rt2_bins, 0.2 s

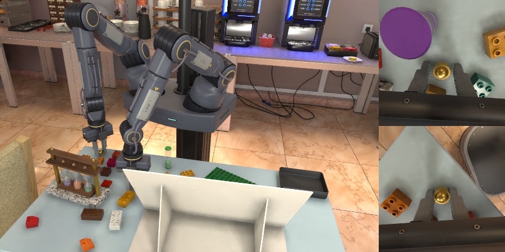R 358 -181 15, 0 0 -100, -93 37 0, 24. L 464 75 13, 0 0 -100, -39 92 0, 37. Base. Camera 1158 632 742, -78 -39 -48, -46 89 3

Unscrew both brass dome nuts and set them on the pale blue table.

0 128 128 128 128 128 128 168 128 128 128 128 128 128 169 128 128 128
